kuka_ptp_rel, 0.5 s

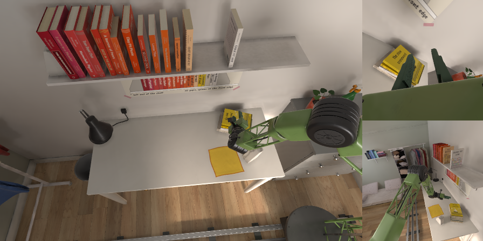R joints 9 59 99 -102 65 -81, 925 -348 1050, 19 -93 -32, -46 -37 81, 40. Torso joints 845. Base. Camera 989 369 2093, 20 -46 -87, -93 -37 -2

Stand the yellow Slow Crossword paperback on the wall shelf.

PTP_REL {A1 0.68, A2 6.20, A3 -2.44, A4 2.75, A5 0.89, A6 -8.79}
